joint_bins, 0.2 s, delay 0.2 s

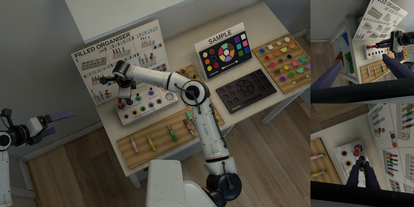R joints 106 25 -122 62 -64 75 158, 594 -232 99, 0 0 -100, 77 -64 0, 16. L joints 93 29 -75 62 116 -78 24, 606 65 263, 9 -67 -74, -21 -74 64, 128. Torso joints 331. Base. Camera 105 -12 1284, 30 -23 -92, -62 -78 -1

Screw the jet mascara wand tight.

128 128 128 128 128 128 128 0 128 128 128 128 128 128 128 255 128 128 128 128
